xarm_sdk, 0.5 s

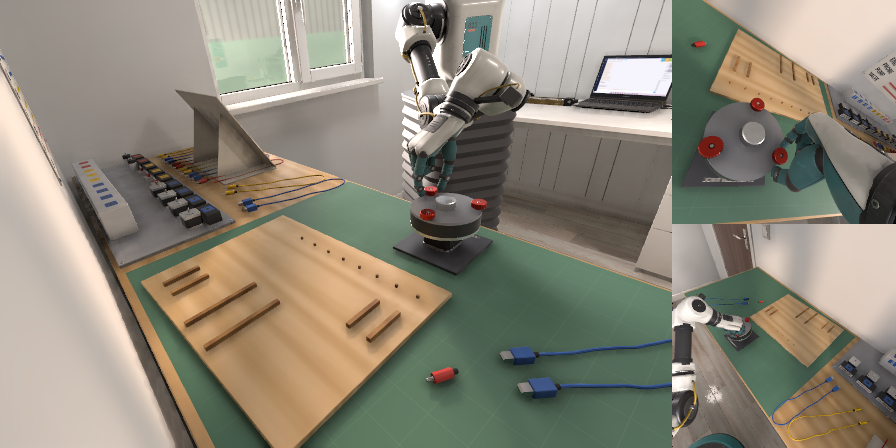R 582 -368 106, 0 1 -100, 18 -98 -1, 18, tips 14 24 124, 15 70 126, 7 45 63, -10 41 56, -22 41 51. Base. Camera 1175 -650 387, -87 12 -48, 19 98 -9
arm.set_servo_cartesian([581.6, -367.9, 105.7, -179.7, 0.0, 10.6])
arm.set_gripper_position(161)
arm.move_thumb(13.8, 23.9, 124.3)
arm.move_index(15.0, 69.6, 125.8)
arm.move_middle(6.9, 44.5, 62.8)
arm.move_ring(-10.2, 41.3, 56.4)
arm.move_little(-22.2, 40.8, 51.2)
base.move(0.0, 0.0, 0.0)

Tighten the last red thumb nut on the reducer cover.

arm.set_servo_cartesian([581.7, -369.0, 106.5, -179.9, 0.3, 74.5])
arm.set_gripper_position(162)
arm.move_thumb(14.0, 24.2, 124.3)
arm.move_index(15.0, 69.7, 125.8)
arm.move_middle(6.0, 43.9, 71.1)
arm.move_ring(-10.1, 40.2, 63.7)
arm.move_little(-21.5, 39.7, 57.3)
base.move(-0.1, -0.1, 0.0)
